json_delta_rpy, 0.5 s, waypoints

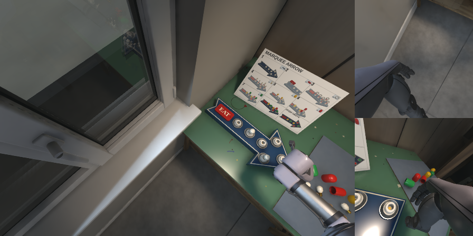R 137 -544 916, 4 1 -100, -49 -87 -3, 36, tips 15 21 124, 23 72 125, 5 72 125, -11 40 66, -27 38 60. L -168 256 660, -79 -9 -61, -61 -3 79, 96, tips 15 12 123, 26 -105 124, 5 -106 125, -16 -106 122, -40 -102 103. Base. Camera 214 -15 1733, 35 -10 -93, -27 -96 0

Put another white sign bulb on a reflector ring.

{"right": {"position": {"x": -102.7, "y": -74.3, "z": -34.2}, "rotation": {"roll": -0.7, "pitch": 1.8, "yaw": -15.6}, "grip": 0.38, "thumb": {"thumb_x": -0.7, "thumb_y": 0.1, "thumb_z": -0.3}, "index": {"index_x": -0.1, "index_y": 0.1, "index_z": 0.0}, "middle": {"middle_x": 0.0, "middle_y": -0.2, "middle_z": -0.2}, "ring": {"ring_x": -0.2, "ring_y": 0.1, "ring_z": -0.4}, "little": {"little_x": -0.4, "little_y": 0.4, "little_z": -0.6}}, "left": {"position": {"x": 0.1, "y": 0.3, "z": 0.0}, "rotation": {"roll": 0.1, "pitch": 0.0, "yaw": -0.2}, "thumb": {"thumb_x": 0.0, "thumb_y": -0.1, "thumb_z": 0.0}, "index": {"index_x": 0.0, "index_y": 0.1, "index_z": 0.0}, "middle": {"middle_x": 0.0, "middle_y": 0.1, "middle_z": 0.0}}, "base": {"forward": 0.1, "left": 0.1, "turn_left": 0.0}}
